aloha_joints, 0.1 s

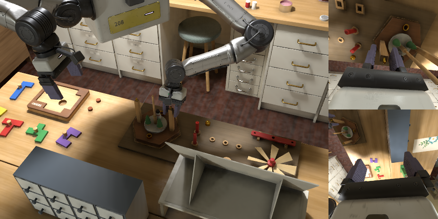R joints -7 122 16 127 -61 65 -2, 389 -343 525, 18 12 -98, 66 -75 3, 94. L joints 67 24 -113 125 -143 70 64, 312 14 150, 19 -23 -95, -77 -64 0, 35. Torso joints 732. Base. Camera 1169 -419 1149, -63 30 -72, 47 88 -5
[1.173, 0.415, -1.973, 2.186, -2.487, 1.214, 1.115, 0.37, -0.116, 2.131, 0.274, 2.210, -1.067, 1.132, -0.032, 1.00, 0.732, 0.000, 0.000, 0.000]

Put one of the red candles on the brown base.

[1.192, 0.461, -1.950, 2.280, -2.467, 1.272, 1.156, 0.37, -0.117, 2.131, 0.274, 2.211, -1.067, 1.132, -0.031, 1.00, 0.732, 0.000, 0.000, 0.000]
